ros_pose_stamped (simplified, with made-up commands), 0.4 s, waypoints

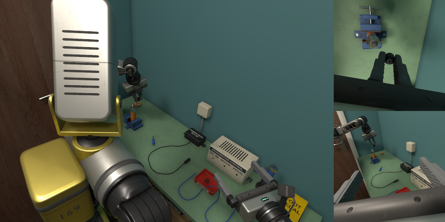R 334 -255 299, 34 94 -7, 94 -33 10, 110. L 404 382 175, 23 10 -97, 97 -9 22, 17. Base. Camera -71 -407 766, 53 61 -59, 79 -62 6
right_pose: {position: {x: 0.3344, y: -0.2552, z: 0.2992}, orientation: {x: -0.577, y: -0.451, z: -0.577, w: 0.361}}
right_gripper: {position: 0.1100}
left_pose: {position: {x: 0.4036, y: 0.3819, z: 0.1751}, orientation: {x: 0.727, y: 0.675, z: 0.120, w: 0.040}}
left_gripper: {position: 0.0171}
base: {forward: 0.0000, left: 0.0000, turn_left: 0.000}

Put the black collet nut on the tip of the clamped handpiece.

right_pose: {position: {x: 0.3349, y: -0.2552, z: 0.2992}, orientation: {x: -0.577, y: -0.451, z: -0.576, w: 0.362}}
left_pose: {position: {x: 0.3800, y: 0.3979, z: 0.1614}, orientation: {x: 0.423, y: 0.906, z: 0.009, w: 0.008}}
left_gripper: {position: 0.0000}
